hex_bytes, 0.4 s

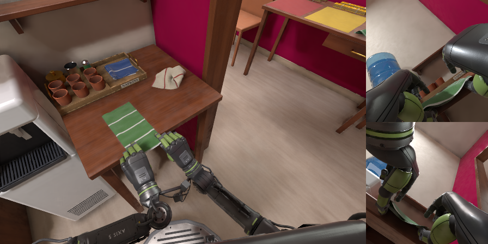R -88 524 332, -71 11 70, -12 -99 3, 12, tips 15 28 123, 15 66 125, 6 43 74, -10 40 66, -22 39 59. L -163 526 285, -46 47 75, 22 88 -41, 22, tips 15 -21 124, 16 -72 125, 6 -44 74, -10 -40 66, -21 -39 60. Base. Head -8 52. Camera 536, 0 79 62, 100 0 0

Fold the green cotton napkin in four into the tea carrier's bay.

7F38267ED800800800F5880A81480180A7DE8028017FE7FF80080080080B8008178047CC795800800800E9D7F981A80A7F87F480A8048018098008008107FA80080A800800800800800
